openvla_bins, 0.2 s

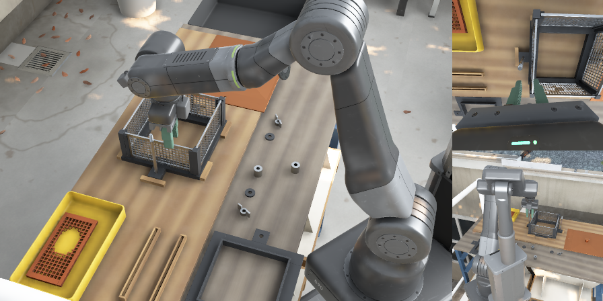R -121 -28 1264, 1 68 73, 21 -72 66, 24. Camera 1894, -1 -68 -73

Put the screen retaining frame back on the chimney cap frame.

149 148 108 128 107 106 56
